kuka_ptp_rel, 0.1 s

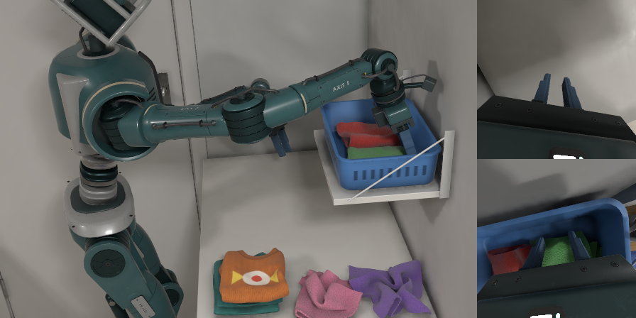R joints 106 46 -99 58 90 -80 25, 633 -416 1149, 32 -8 -94, -24 -97 0, 46. L joints 28 14 -15 85 32 -91 -33, 543 179 868, 24 -27 -93, -75 -66 0, 24. Torso joints 466. Base. Camera -25 -1564 1845, 20 85 -48, 96 -27 -8

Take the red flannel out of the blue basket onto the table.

R: PTP_REL {A1 -0.10, A2 0.05, A3 -0.01, A4 0.09, A5 -0.04, A6 0.10, A7 0.06}
